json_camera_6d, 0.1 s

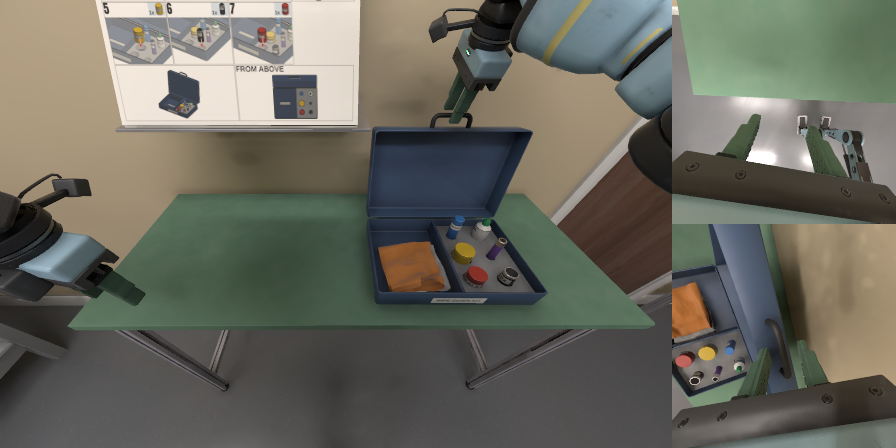R 250 -242 477, -1 49 87, 0 -87 49, 36. L -333 102 335, 3 66 75, 98 11 -13, 60. Base. Head 0 44. Camera 456, 0 -72 -69
{"right": {"position": [0.250, -0.242, 0.477], "rotation": [-1.000, -0.002, -0.006, -0.001, -0.874, 0.485], "gripper": 0.036}, "left": {"position": [-0.333, 0.102, 0.335], "rotation": [0.173, -0.744, 0.646, 0.985, 0.112, -0.134], "gripper": 0.060}, "base": [0.000, 0.000, 0.000], "head": [0.002, 0.768]}

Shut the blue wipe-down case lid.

{"right": {"position": [0.250, -0.236, 0.487], "rotation": [-1.000, -0.003, -0.006, -0.001, -0.875, 0.484], "gripper": 0.036}, "left": {"position": [-0.333, 0.102, 0.334], "rotation": [0.173, -0.744, 0.646, 0.985, 0.113, -0.134], "gripper": 0.060}, "base": [0.000, 0.000, 0.000], "head": [0.001, 0.767]}
